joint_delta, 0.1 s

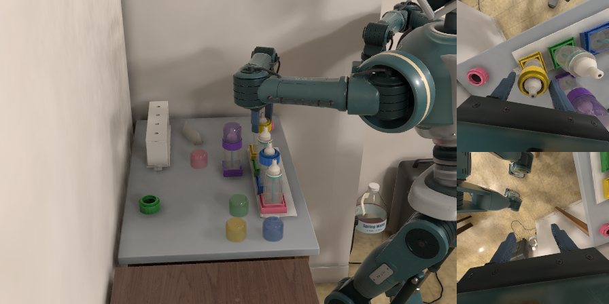R joints 84 29 -82 137 -91 97 163, 263 -72 192, 1 1 -100, 83 56 1, 72. L joints 85 29 -95 88 -94 82 71, 499 118 116, 1 0 -100, -20 98 0, 68. Torso joints 416. Base. Camera -528 1349 962, 59 -63 -51, -73 -69 0

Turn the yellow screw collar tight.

L505499493499504498766500 B500500500
